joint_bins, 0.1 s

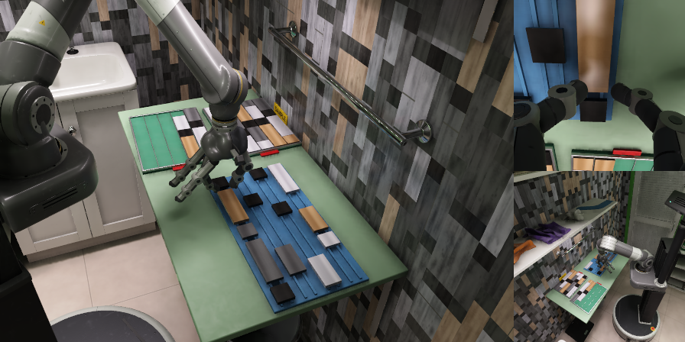R joints -31 52 -62 127 54 57 111, 448 -152 64, 0 1 -100, -92 40 1, 25, tips 0 -25 176, 30 125 157, 0 23 178, -30 124 157. Torso joints 824. Base. Camera -162 -827 818, 58 53 -62, 70 -72 3

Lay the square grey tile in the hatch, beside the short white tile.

140 128 129 127 127 128 118 42 128 128 128 128 128 128 128 128 128 128 128 128 128 128 128 128
